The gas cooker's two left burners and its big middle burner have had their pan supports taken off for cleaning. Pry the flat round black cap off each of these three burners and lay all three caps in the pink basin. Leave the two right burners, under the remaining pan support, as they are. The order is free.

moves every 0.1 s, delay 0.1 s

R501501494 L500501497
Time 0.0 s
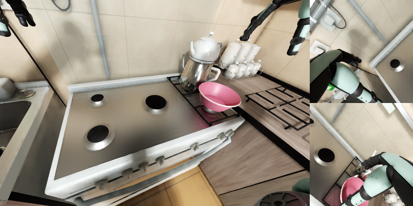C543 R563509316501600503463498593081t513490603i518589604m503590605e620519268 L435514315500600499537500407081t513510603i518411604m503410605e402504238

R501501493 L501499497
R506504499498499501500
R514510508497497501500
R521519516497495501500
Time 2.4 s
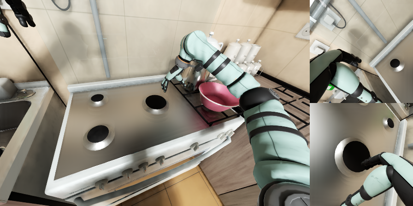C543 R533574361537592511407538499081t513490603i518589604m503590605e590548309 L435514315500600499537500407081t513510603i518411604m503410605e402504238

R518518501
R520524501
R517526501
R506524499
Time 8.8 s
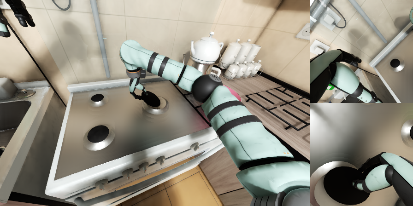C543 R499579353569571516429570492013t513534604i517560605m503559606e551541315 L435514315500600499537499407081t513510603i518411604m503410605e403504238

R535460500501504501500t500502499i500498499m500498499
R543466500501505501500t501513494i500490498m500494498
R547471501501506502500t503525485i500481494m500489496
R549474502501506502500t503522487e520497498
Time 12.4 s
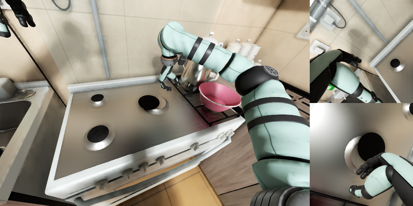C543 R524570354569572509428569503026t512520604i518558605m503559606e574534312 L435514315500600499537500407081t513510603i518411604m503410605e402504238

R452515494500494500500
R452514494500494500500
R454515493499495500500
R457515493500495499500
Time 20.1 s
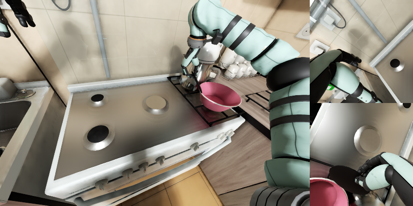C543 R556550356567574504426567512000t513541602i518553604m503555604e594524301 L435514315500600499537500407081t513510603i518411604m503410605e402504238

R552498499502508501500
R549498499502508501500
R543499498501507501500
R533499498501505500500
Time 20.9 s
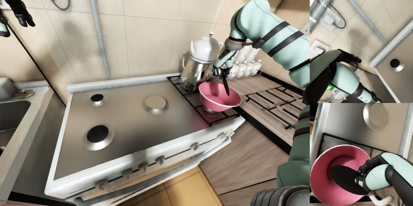C543 R584550357565576496427564525000t513540602i518553604m503554604e608526291 L435514315500600499537500407081t513510603i518411604m503410605e402504238

hold
R502508497
R505519496
R508526496
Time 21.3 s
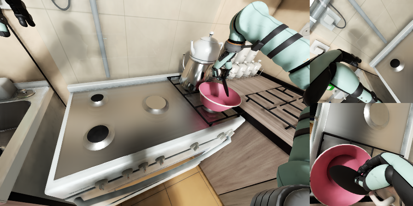C543 R585553357565576496427564525000t513540602i518553604m503554604e609527291 L435514315500600499537500407081t513510603i518411604m503410605e402504238

R509530497
R507527497
R506522496
R504517496
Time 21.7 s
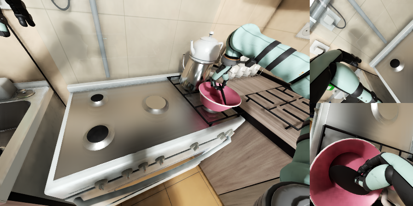C543 R589567356566575496428564525000t513540602i518553604m503554604e614530287 L435514315500600499537500407081t513510603i518411604m503410605e402504238

R503513497
R502507498
hold
hold
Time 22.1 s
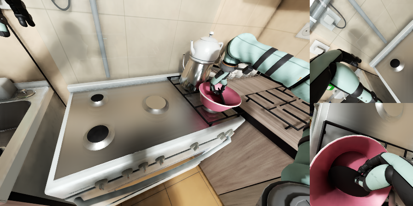C543 R590570356566575496428564525000t513540602i518553604m503554604e615531287 L435514315500600499537500407081t513510603i518411604m503410605e402504238

R500502497500500501500t504521488i499482492m501493496
R500503497501500503500t501507497i499494498m500497499
R500503497501500504500t500499500i500501500m500501500
R500503497501499504500t500499500
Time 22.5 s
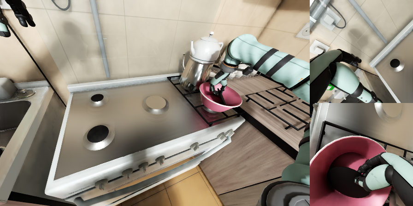C543 R590571356563578496425562525003t513539602i518554605m503555604e615531286 L435514315500600499537500407081t513510603i518411604m503410605e402504238

R500505497502499505500t500498500i500501500m500501500
R499506497502499507500t500498500i500502500m500502500
R499507497502499508500t500491501i500505500m500505500
R499507497502500508500t500478501i500513500m500513500
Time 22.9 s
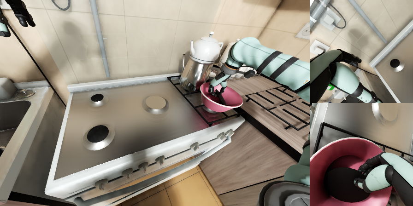C543 R589574356555583499419554525009t513536603i518557605m503559605e617531283 L435514315500600499537499407081t513510603i518411604m503410605e402504238

R499507497502500509500t500474502i499521500m500520500
R499507497502499509500t500474501i499527498m500525499
R499507497503499508500t500478501i499529496m500528497
R499506497502499507500t500480500i499523493m501526495
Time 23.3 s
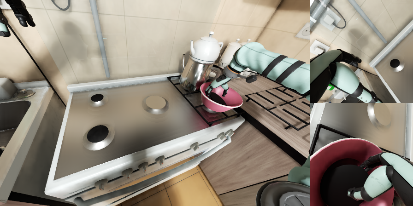C543 R588577355546589502414544526059t513510605i517582605m503582605e619530280 L435514315500600499537500407081t513510603i518411604m503410605e402504238

R500505497502499505500t500482499i500508498m500509500
R500505497502500505500i501496502m500497502
R499504497501500504500i501494503m500491504
R500503497501499503500m500493502
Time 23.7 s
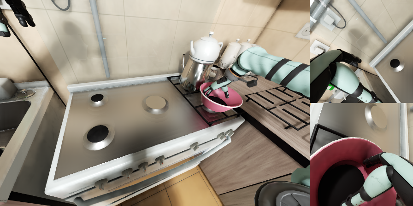C543 R587580355538593504410535526081t512490603i518592603m503593605e620530277 L435514315500600499537500407081t513510603i518411604m503410605e402504238

Ri500497501
Rm500499500
R500500498
hold
hold
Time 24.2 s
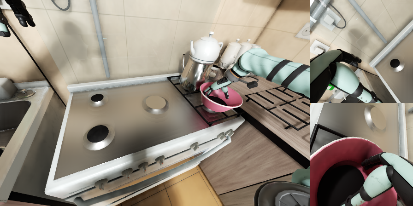C543 R587580355536593505409534526081t512490603i518589604m503590605e621529277 L435514315500600499537500407081t513510603i518411604m503410605e402504238

hold
R503487499500502501500
R504473500500503502500
R497465498501504503500
R485464494501505504500
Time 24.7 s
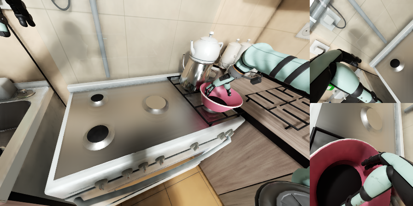C543 R588572356534594504410532528081t512490603i518589604m503590605e620528277 L435514315500600499537500407081t513510603i518411604m503410605e402504238

R470476487501506504500
R458491482501506504500
R453499479500505504500
R453502479500505504500
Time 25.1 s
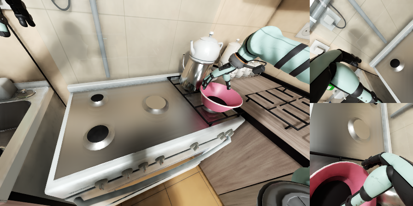C543 R575563352530595502411527536081t512490603i518589604m503590605e620528277 L435514315500600499537500407081t513510603i518411604m503410605e402504238

R453503479501505504500
R452504479501504504500
R452506479500504505500
R452507479500505505500
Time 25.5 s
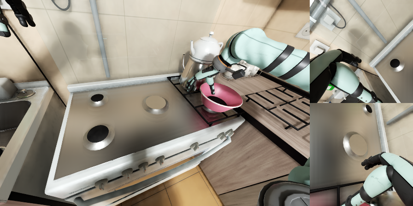C543 R551565342525597501413522543081t512490603i518589604m503590605e617529283 L435514315500600499537500407081t513510603i518411604m503410605e402504238

R453508480501505504500e476512534
R453510480501504504500
R453511479500504504500
R453511479500505504500
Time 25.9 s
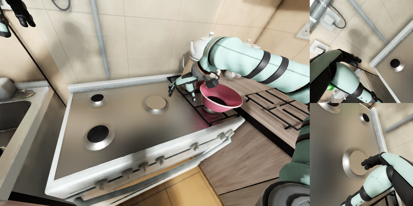C543 R533569335520598500415517549081t512490603i518589604m503590605e612531290 L435514315500600499537500407081t513510603i518411604m503410605e402504238

R454511480500505504500
R454511480500504505500
R453511479501504505500
R454511479501505504500
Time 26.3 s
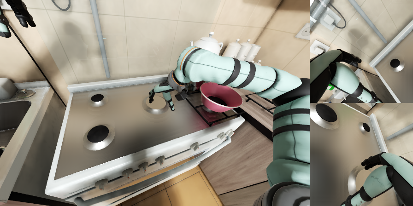C543 R512574327515599499417513555081t512490603i518589604m503590605e600535301 L435514315500600499537500407081t513510603i518411604m503410605e402504238

R454511479500505504500
R453511479500505504500
R453511479501505504500
R454511479501505504500
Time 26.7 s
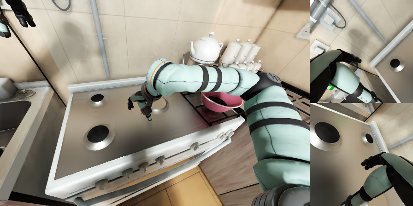C543 R491579319509600499421508561081t512490603i518589604m503590605e581537311 L435514315500600499537500407081t513510603i518411604m503410605e402504238

R454511479500505504500
R455511480500504504500
R458510481500504504500
R463509483500504504500
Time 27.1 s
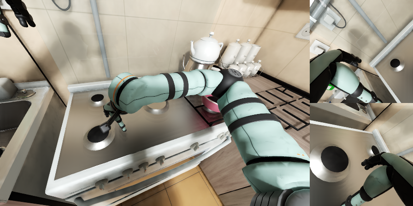C543 R470584311504600500425503566081t512490603i518589604m503590605e559539315 L435514315500600499537500407081t513510603i518411604m503410605e403504238

R472507487500503503500
R482505491500502502500
R492503494
hold
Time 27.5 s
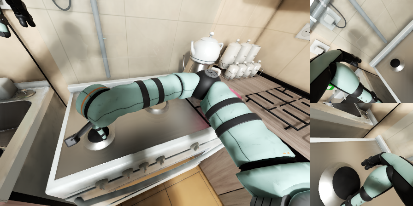C543 R457587306501600500428501570081t512490603i518589604m503590605e544540314 L435514315500600499537500407081t513510603i518411604m503410605e403504238

hold
hold
hold
R501505499
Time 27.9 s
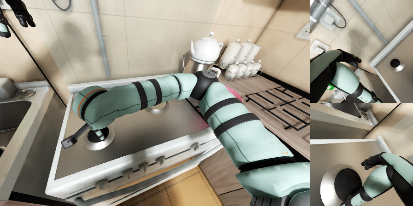C543 R456587305500600500429500570081t512490603i518589604m503590605e544541314 L435514315500600499537500407081t513510603i518411604m503410605e403504238

R501511499
R500514499
R500514498
R501513498
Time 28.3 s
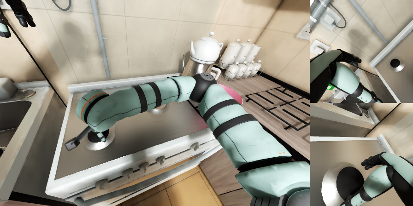C543 R456592306500600500429500570081t512490603i518589604m503590605e543545314 L435514315500600499537500407081t513510603i518411604m503410605e403504238

R501510498
R501506498
hold
hold
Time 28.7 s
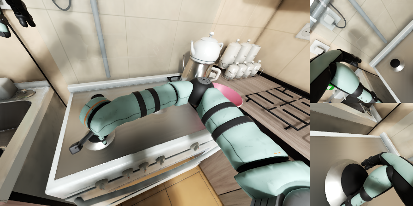C543 R456595306500600500429500570081t512490603i518589604m503590605e544547315 L435514315500600499537500407081t513510603i518411604m503410605e403504238

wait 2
Rt500507501i500493501m500497500
Rt500513501i500488501m500492500
Rt500515501i500485501m500488500
Rt500513500i500491500m500488500
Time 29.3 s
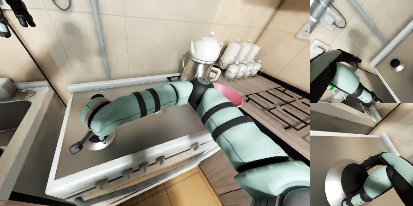C543 R456595306500600500429500570073t513497604i518581605m503585605e544547315 L435514315500600499537500407081t513510603i518411604m503410605e403504238

Rt500499500i500501500m500488500
Rt500505501i500495501m500501500
Rt500509501i499492501m500501500
Rt500514501i499490501m500501500
